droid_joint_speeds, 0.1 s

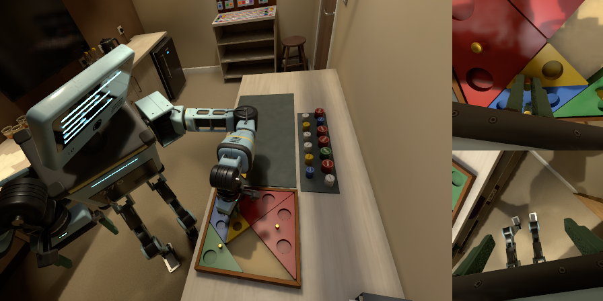R joints 154 35 -88 109 122 -99 78, 413 -128 274, 0 0 -100, 0 -100 0, 110. L joints 112 51 -77 111 86 -97 82, 490 246 55, 0 0 -100, 39 -92 0, 13. Torso joints 330. Base. Camera 850 71 767, -62 35 -70, 62 76 -17

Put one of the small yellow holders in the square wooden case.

[0.00, -0.01, 0.00, 0.00, 0.00, 0.00, 0.00, 0.00, -0.02, 0.01, -0.01, 0.01, -0.02, 0.02, -0.01, 1.00, 0.000, 0.000, 0.000, 0.00]
